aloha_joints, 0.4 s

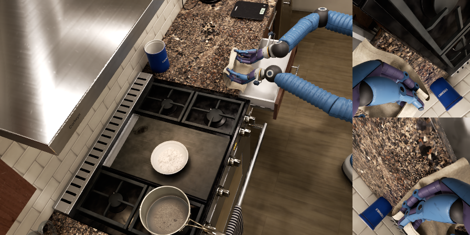R joints 66 73 -44 110 21 -75 -119, 807 -675 1031, 82 -51 27, 16 -24 -96, 0, tips 14 36 144, 25 46 143, 6 48 144, -10 43 138. L joints 104 -21 -91 47 -129 28 45, 909 -568 1029, 63 -72 29, -20 21 96, 0, tips 14 -37 143, 24 -48 143, 6 -49 143, -11 -44 138. Torso joints 207. Camera 1418 565 2310, -9 -61 -79, -92 36 -17
[1.811, -0.362, -1.588, 0.817, -2.247, 0.487, 0.784, 0.00, 0.014, -0.037, 0.143, 0.024, -0.048, 0.143, 0.006, -0.049, 0.143, -0.011, -0.044, 0.138, 1.143, 1.281, -0.770, 1.914, 0.372, -1.317, -2.082, 0.00, 0.014, 0.036, 0.144, 0.025, 0.046, 0.143, 0.006, 0.048, 0.144, -0.010, 0.043, 0.138, 0.207]

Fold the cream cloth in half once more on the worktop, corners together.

[1.804, -0.357, -1.597, 0.825, -2.168, 0.529, 0.722, 0.01, 0.017, -0.063, 0.138, 0.020, -0.035, 0.136, 0.006, -0.040, 0.138, -0.011, -0.043, 0.138, 1.125, 1.283, -0.772, 1.922, 0.417, -1.331, -2.067, 0.00, 0.017, 0.062, 0.139, 0.020, 0.033, 0.135, 0.005, 0.037, 0.138, -0.010, 0.041, 0.137, 0.207]
